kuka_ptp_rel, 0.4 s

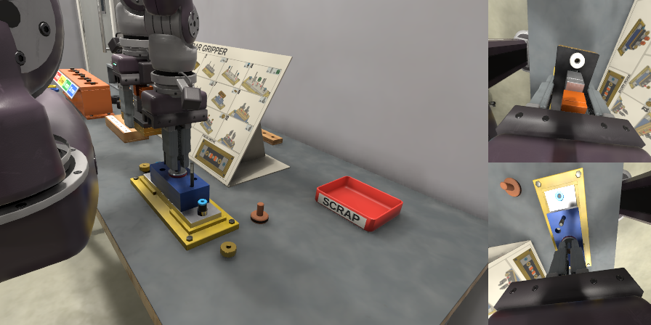R joints -39 11 36 112 1 21 -52, 296 6 92, 0 1 -100, -100 -1 0, 11. L joints -12 -4 35 126 -1 23 -76, 293 141 133, 0 0 -100, 100 2 0, 56. Torso joints 712. Base. Camera 90 -442 317, 57 71 -42, 80 -60 6

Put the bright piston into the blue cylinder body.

R: PTP_REL {A1 0.46, A2 0.25, A3 -0.14, A4 -0.33, A5 0.05, A6 0.23, A7 -0.51}
R: GRIP(0.0)
L: GRIP(45.9)
